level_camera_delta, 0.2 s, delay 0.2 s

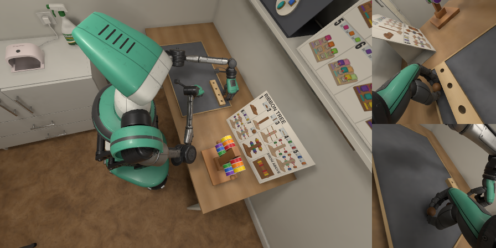R 168 954 653, -1 100 1, 56 0 83, 22, tips 15 27 125, 24 64 126, 6 65 125, -10 40 66, -21 39 60. L 390 955 676, -1 100 0, -30 -1 95, 21, tips 15 -27 125, 24 -64 126, 7 -64 126, -10 -40 66, -22 -39 59. Base. Camera 1783, 12 90 43, 99 -13 0

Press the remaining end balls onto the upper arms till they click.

R500496500500500500483t501511498i499498499m500494499r500500497l500500497 L499495500500500500483t501487497i499507498m499503498r500500495l502500496
